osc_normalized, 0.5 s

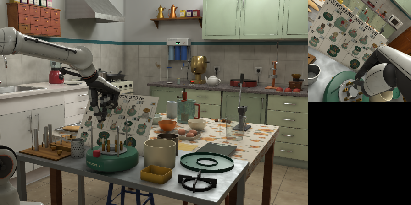R 500 -235 205, 5 -1 -100, 88 -48 5, 0, tips 22 55 176, 24 77 178, 9 63 89, -15 60 80, -31 59 73. Base. Camera -844 -562 483, 99 8 -15, 8 -100 1

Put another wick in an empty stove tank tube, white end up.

[-0.017, -0.033, -0.183, -0.002, -0.004, -0.002, 1.00, 0.000, 0.000, 0.000, 0.000, 0.000, 0.000, 0.000, 0.000, 0.000, 0.000, 0.000, 0.000, 0.000, 0.000, 0.000, 0.000, 0.000, 0.000]
